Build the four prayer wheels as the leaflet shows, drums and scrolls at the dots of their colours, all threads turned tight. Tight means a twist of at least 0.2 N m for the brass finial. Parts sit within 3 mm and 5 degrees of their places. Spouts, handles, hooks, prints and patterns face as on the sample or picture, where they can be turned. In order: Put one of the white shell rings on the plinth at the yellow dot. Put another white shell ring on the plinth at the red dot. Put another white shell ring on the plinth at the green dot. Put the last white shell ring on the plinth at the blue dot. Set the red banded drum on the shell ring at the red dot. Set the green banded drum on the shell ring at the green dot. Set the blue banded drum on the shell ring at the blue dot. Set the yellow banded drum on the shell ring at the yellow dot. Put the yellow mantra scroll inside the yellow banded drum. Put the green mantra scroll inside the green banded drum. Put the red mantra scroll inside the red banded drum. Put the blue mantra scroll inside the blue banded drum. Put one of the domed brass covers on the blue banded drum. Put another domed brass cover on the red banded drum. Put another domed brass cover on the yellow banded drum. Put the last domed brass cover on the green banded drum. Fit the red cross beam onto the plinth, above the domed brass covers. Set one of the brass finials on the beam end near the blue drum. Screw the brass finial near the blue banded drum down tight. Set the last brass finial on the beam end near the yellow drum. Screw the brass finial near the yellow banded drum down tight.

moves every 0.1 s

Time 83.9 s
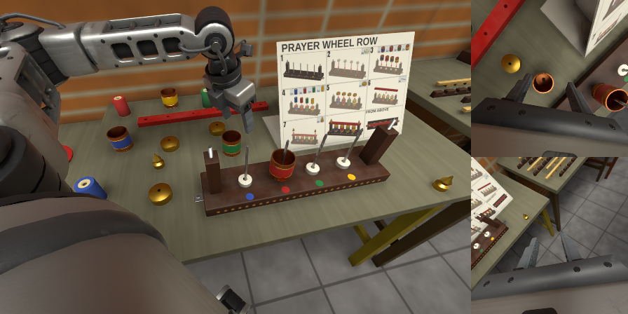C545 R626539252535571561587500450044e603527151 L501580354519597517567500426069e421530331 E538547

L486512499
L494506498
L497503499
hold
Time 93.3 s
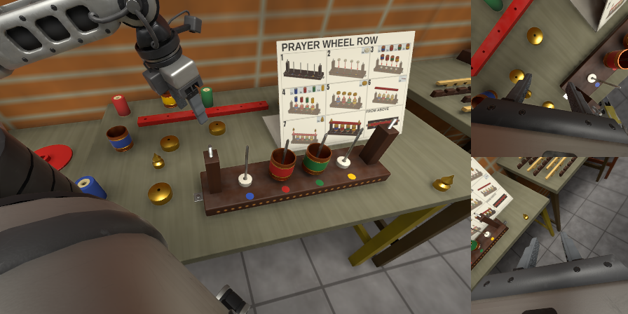C545 R626539252535571561587500450044e604527151 L474565346519597517567500426068e400528313 E538547

L449512512
L449513511
L449514511
L449515511
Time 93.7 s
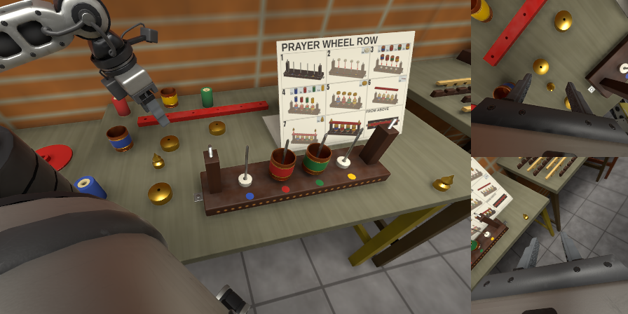C545 R626539252535571561587500450044e604527151 L452571351519597517567499426068e389530295 E538547

L449515512e490504469
L450515512e493505476
L452516511e495502481
L454516510e496503483
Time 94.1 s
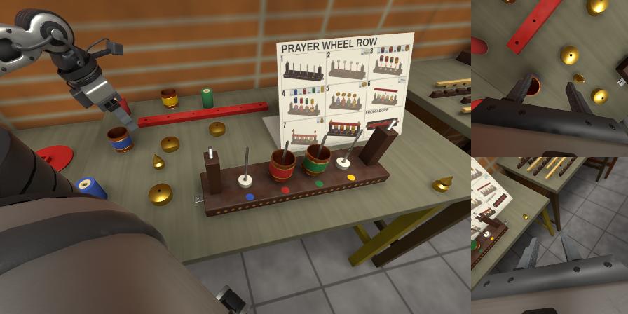C545 R626540252535571561587500450044e604527151 L430579356519597517567499426068e386532284 E538547

L463512508
L477508505
L489505503
L495502501
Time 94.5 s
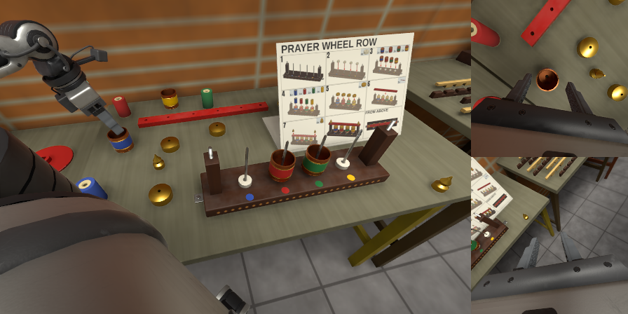C545 R626540252535571561587500450044e603527151 L421583358519597517567500426068e385533281 E538547

L498501501
hold
hold
L500499500
hold
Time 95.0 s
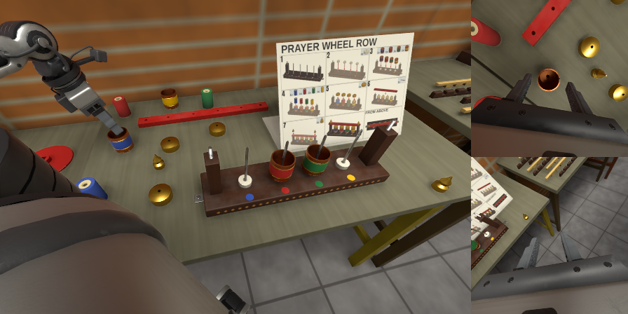C545 R626540252535571561587500450044e603527151 L421583358519597517567500426068e385532281 E538547

hold
hold
L500505500
L500510500
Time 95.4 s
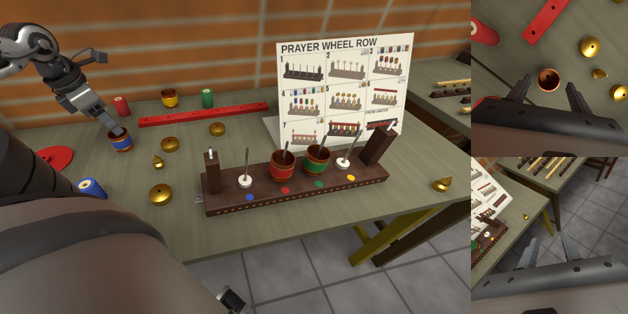C545 R625540252535571561587500450044e603527151 L421584358519597517567500426068e385532281 E538547

L500515500
L501519500
L501516500
L500511500
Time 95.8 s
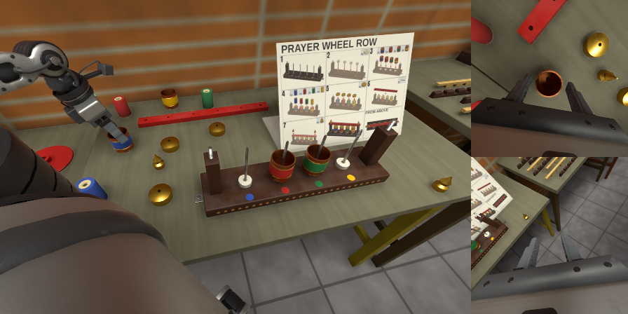C545 R625540252535571561587500450044e603527151 L421591358519597517567500426068e385532281 E538547

L499508500
L500506500
L500503500
L500501500
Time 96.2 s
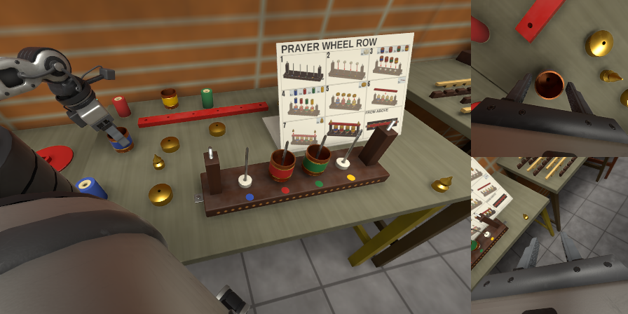C545 R626540252535571561587500450044e603527151 L421593358519597517567500426068e385532281 E538547

L500500500500500500496
hold
hold
L500500500500500500496
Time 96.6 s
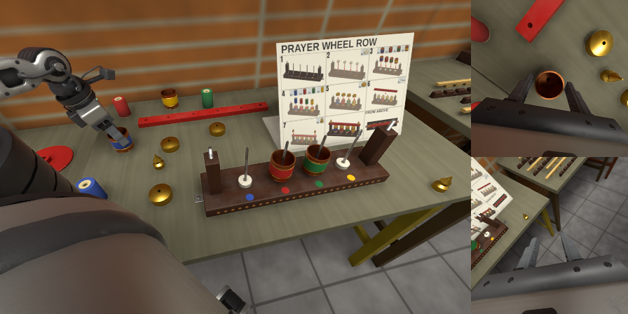C545 R625540252535571561587500450044e603527151 L421593358519597517567500426060e385532281 E538547

hold
L500500500500500500496
hold
L500500500500500500496
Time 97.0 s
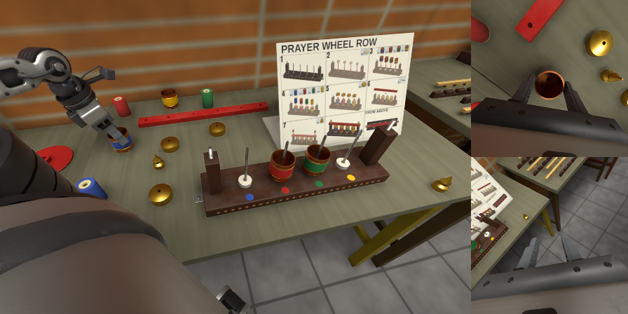C545 R626540252535571561587500450044e603527151 L421593358519597517567500426052e385532281 E538547

hold
L500500500500500500496
hold
L500500500500500500496
hold
L500500500500500500505
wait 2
L500494500e500504499
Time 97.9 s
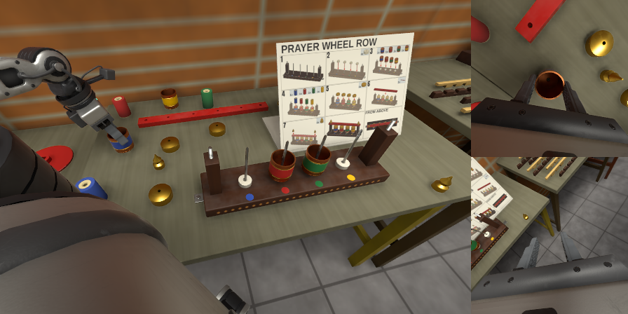C545 R626540252535571561587500450044e603527151 L421593358519597517567500426052e385532281 E538547

L501487500
L508482501
L517479502
L530476499500499500500
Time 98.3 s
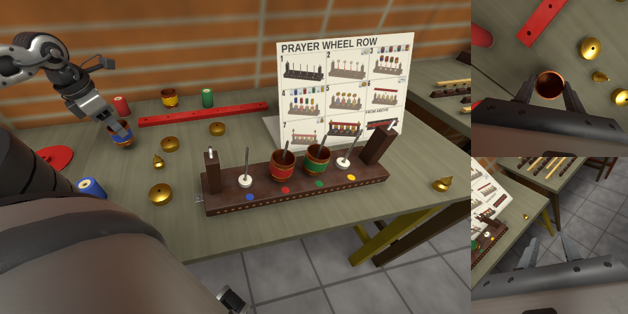C545 R626540252535571561587500450044e604527151 L425586359519597517567500426052e386532283 E538547

L540473494
L545473490500498500500e503500514
L547475487500498499500e505501518
L548477486500498499500e507499522
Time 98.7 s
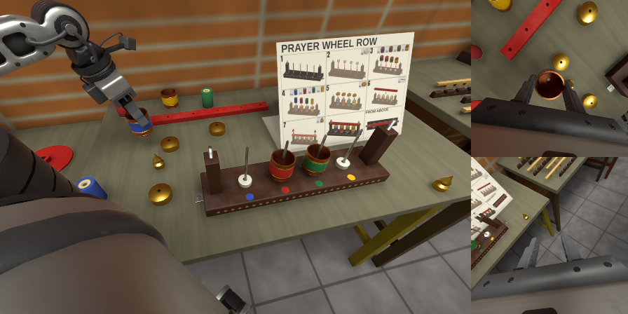C545 R625540252535571561587500450044e604527151 L443574354519597518569500428052e387531290 E538547

L548478484500498500500e510498527
L548479483500497500500e513498531
L548480482500497500500
L548481481500497499500
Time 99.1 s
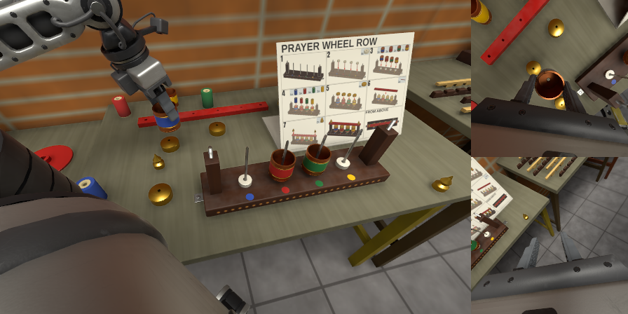C545 R625540252535571561587500450044e604527151 L465565347518597519572501431052e393530303 E538547

L547483479
L547484478499498500500
L547484477500497500500
L547485475500497499500
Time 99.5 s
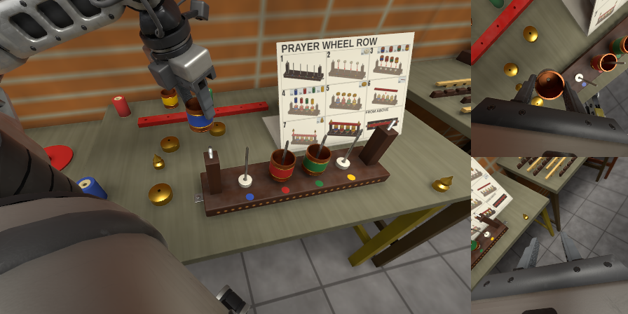C545 R626540252536571561587500450044e604527151 L485558337517597520574501433052e407526321 E538547

L546487474
L542491472500499500500e546484529
L536494471500498500500e544486523
L523498477e530492514
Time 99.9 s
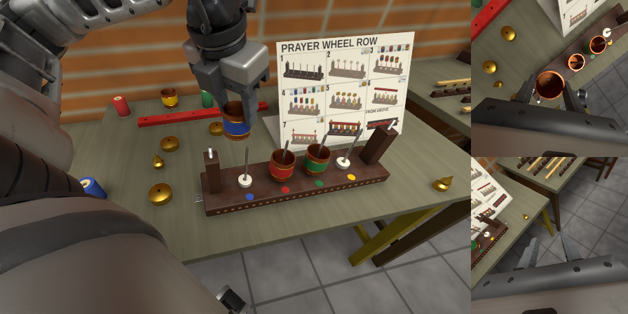C545 R625539252535571561587500450044e604527151 L503553325517596521576501435052e428520334 E538547

L511502485e514495506
L504502493e505498502
L501501497
L500500499
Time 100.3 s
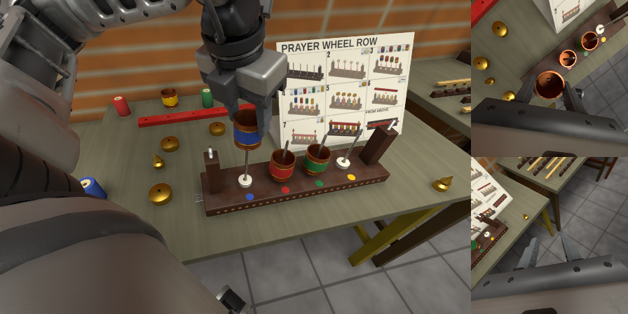C545 R626540252535571561587500450044e604527151 L507554321517596520576500436052e432519336 E538547

hold
hold
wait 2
L500503499
L500506499499500500500
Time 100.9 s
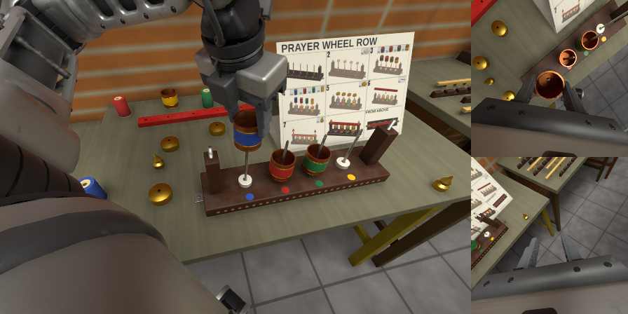C545 R626540252535571561587500450044e604527151 L506555320517597520576500435052e433519336 E538547

L500509499
L500510500
L500511500
L500514500
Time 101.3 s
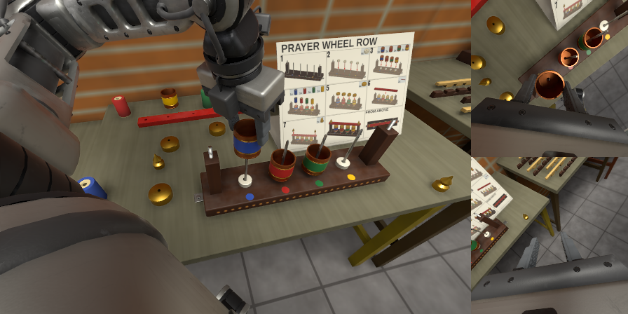C545 R626540252535571561587500450044e604527151 L506560320517597519576500436052e432521336 E538547

L500522500
L500531500
L500536500
L500536499
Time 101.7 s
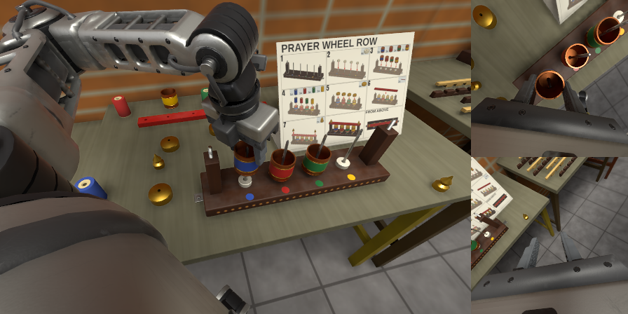C545 R625539252535571561587500450044e604527151 L507574320517597519576500436052e431527335 E538547

L500528500
L500520500
L500513499
L500507499
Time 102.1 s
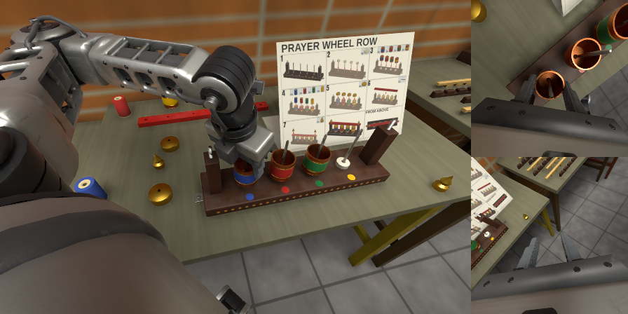C545 R626539252535571561587500450044e604527151 L507582320517597519576500436052e430531335 E538547

L500503500
hold
L500500500
hold
L500500500500500500514
hold
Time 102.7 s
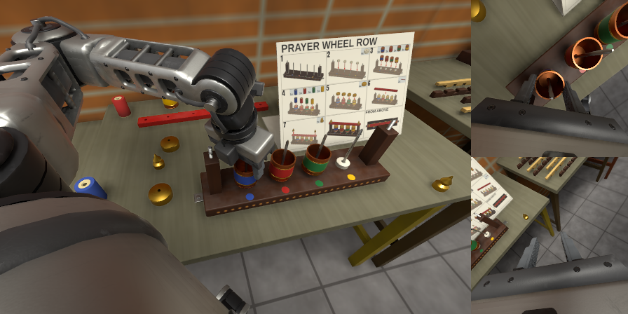C545 R625540252535571561587500450044e604527151 L507583320517597519576500436061e430531335 E538547

hold
hold
L500499500
L500494500
L500487501
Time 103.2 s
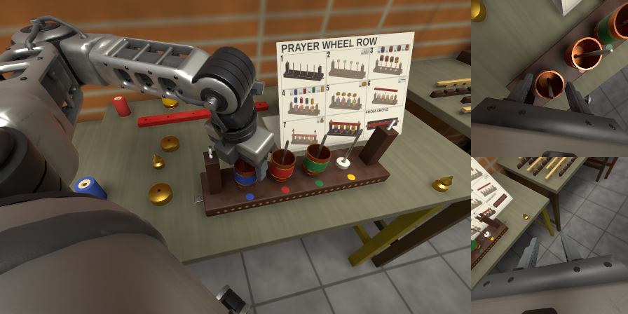C545 R625540252535571561587500450044e604527151 L507582320517597519576500436066e430531335 E538547

Re500500500 L500480502e500489500
L500476507e498487499
L495475520501499500500
L489477533501498499500
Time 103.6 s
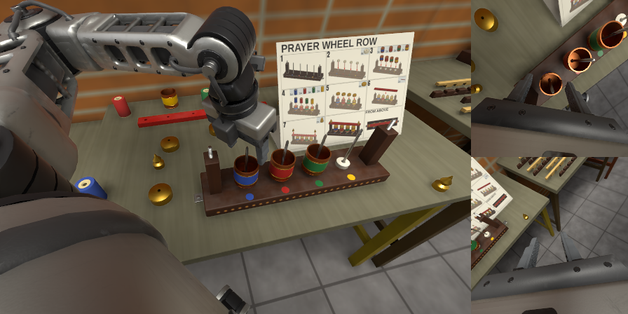C545 R626540252535571561587500450044e604527151 L506572324517597520577500436066e428527335 E538547

L483484541502497498500
L479490545503495498500
L476496547503495498500
L475499547503495498503
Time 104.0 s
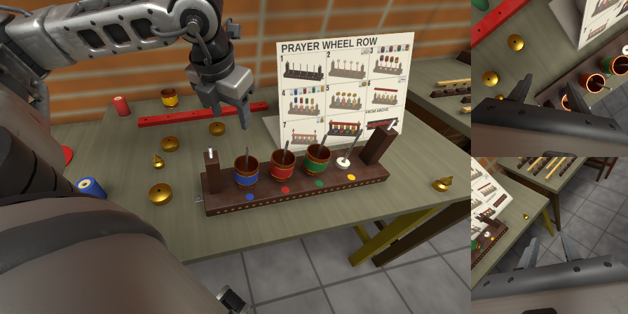C545 R626540252535571561587500450044e604527151 L497567344518595524581499441066e416527328 E538547

L473501546503494498500
L473503545504493498500
L472505544504493498500
L472506544504493498500
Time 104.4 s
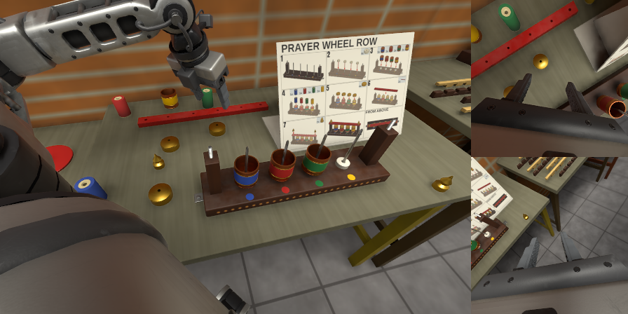C545 R626540252535571561587500450044e604527151 L485568364519593530586499449069e408528322 E538547

L471507544505494498500
L471507543505494498500
L470508542504493498500
L469509542504493499500
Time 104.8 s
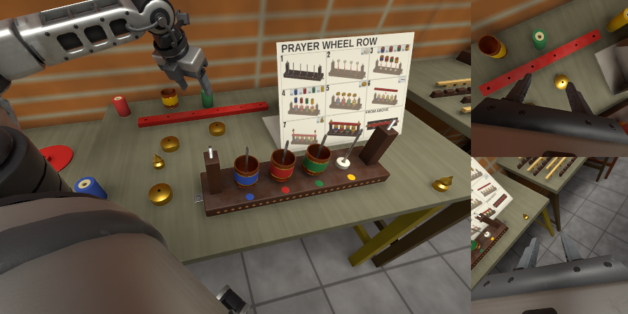C545 R626540252535571561587500450044e604527151 L473571383518591538590499457069e405529319 E538547

L468510541504494499500
L468510540504495499500
L467511539504495499500
L467513537504495499500
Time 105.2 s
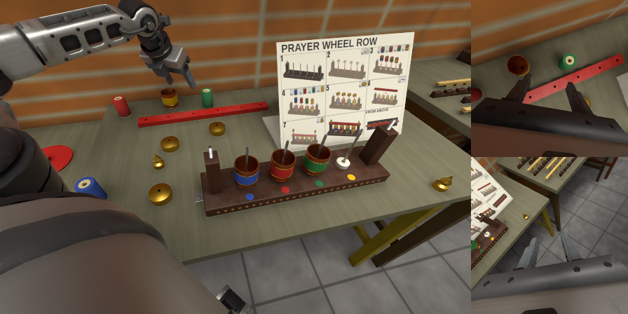C545 R626540252535571561587500450044e604527151 L458576401516588544594500465069e406530319 E538547

L467513532503496499500
L469512525502498499500
L478508516
L487505507
